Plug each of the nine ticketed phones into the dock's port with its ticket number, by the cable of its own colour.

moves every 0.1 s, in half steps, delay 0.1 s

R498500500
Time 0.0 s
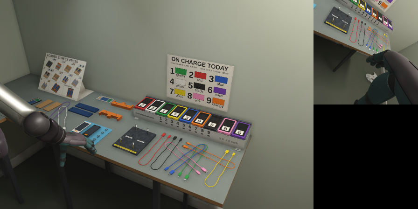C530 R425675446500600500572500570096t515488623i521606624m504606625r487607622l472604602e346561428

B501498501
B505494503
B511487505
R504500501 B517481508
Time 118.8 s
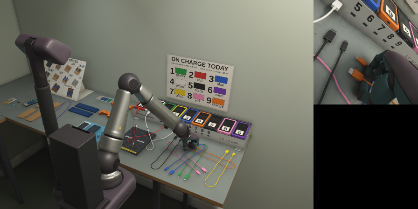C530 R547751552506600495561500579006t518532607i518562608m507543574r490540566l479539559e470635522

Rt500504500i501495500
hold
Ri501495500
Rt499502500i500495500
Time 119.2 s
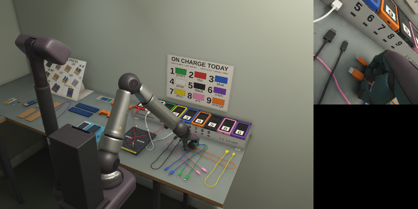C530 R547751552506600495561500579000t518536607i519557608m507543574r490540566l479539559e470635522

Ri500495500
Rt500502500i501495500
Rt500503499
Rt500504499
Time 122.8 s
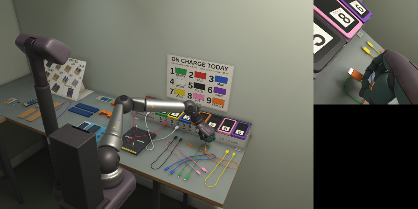C530 R571742555500600498589499455000t517538607i519551609m507545562r490543556l478542551e457684558

R494526513t504522484i505480483
R497510504t503518488i504483487m500501499r499501499l500501499
Rt502514491i503487490
Rt502513492i503488491
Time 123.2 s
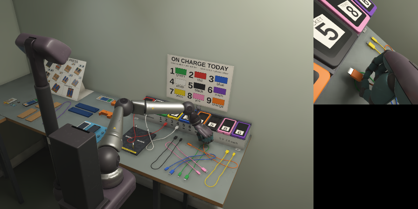C530 R570745557499600498588500452000t517538607i519551609m507545562r490543555l478543550e457687559

hold
R502498500m500500501l500499500
R507498507501502504500
R511496516501502508500
R514494521502500511500
R513494521500500510500
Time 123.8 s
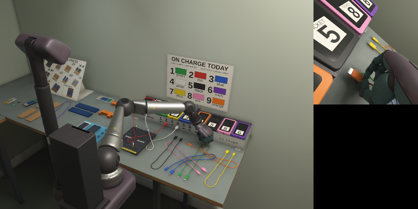C530 R571745559497600498588502452000t517538607i519551609m507546562r489543555l477542550e459687558

R511496518501500506500
R509498516
R508498514
R506498511
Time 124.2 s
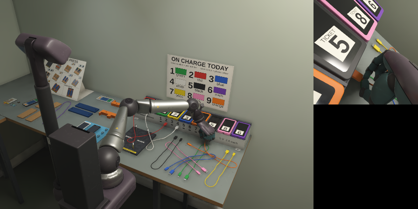C530 R573745562493600498587506452000t517538607i519551609m507546562r489543555l477542550e464686557

Rt502514492i503487491r500500501
Rt503516490i504485489
Rt503518488i504483487
Rt504520486i505482485
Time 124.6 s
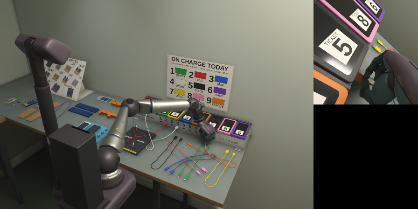C530 R573745563492600498587506451000t516538607i519551609m507546562r490543556l477542550e465686557

Rt504522484i505480483
Rt505524482i506478481
R503498507
R504498513
R505498517
R506498521
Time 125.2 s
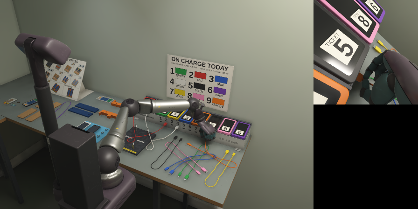C530 R573745564492600498587506451000t516538608i519551609m507546562r490543556l477542550e465686557

R506498521
R505498517
R503498509
R502498502
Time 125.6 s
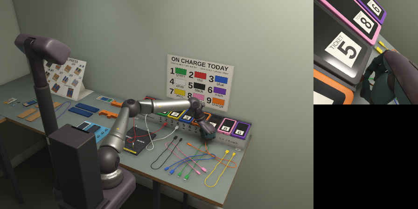C530 R574745565492600498587506451000t516538608i519551609m507546562r490543556l477542550e466687557

R500498500
hold
R500498500
hold
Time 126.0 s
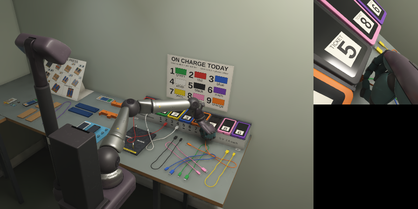C530 R574745565493600499587506452000t516538608i519551609m507546562r490543556l477542550e466687557

hold
Rt505522484i505480483m500499501l501500501
Rt503512491i502491491m500500502r500498504l502498502
Rt502499498i500505497m500497507r500498507l502497505
Rt502494500i499510499m499498509r500498508l501498508
Rt501493501i498511500m499499508
Rt501494501i498509501m500501505r500499503
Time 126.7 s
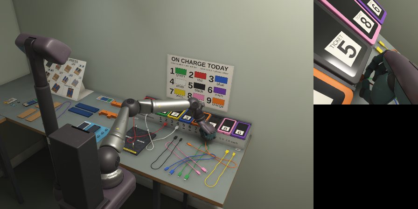C530 R574745565493600499587506452000t517535606i519558607m506543571r490541564l479539558e466686557

Rt501496500i499502500
Rr500500501
Rt500500499i500498500
Rt500502500
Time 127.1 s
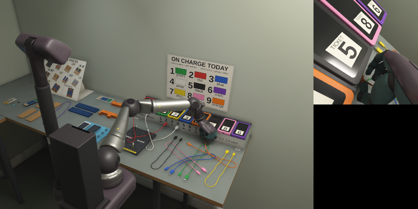C530 R574745565493600499587506452008t518530607i518563608m507544574r490540566l479539559e466686557

hold
hold
R498488498501498496500
R497470495504494489500e471496505
R489462494505478485500e450480505
